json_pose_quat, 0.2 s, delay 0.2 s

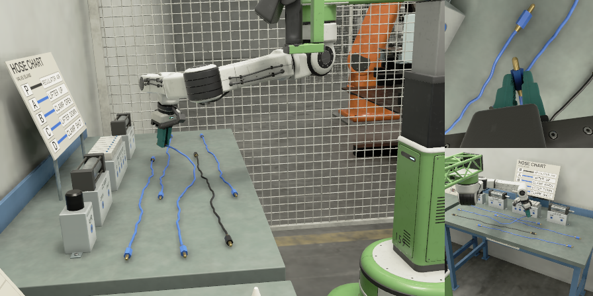R 804 -231 91, 18 -20 -96, -73 -68 1, 14. Base. Camera 778 1366 503, -11 -96 -27, -99 13 -4
{"arm": {"position": [0.804, -0.231, 0.091], "rotation": [0.055, 0.909, -0.395, 0.120], "gripper": 0.014}, "base": [0.000, 0.000, 0.000]}

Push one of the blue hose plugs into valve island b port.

{"arm": {"position": [0.831, -0.186, 0.092], "rotation": [0.033, 0.960, -0.248, 0.127], "gripper": 0.000}}
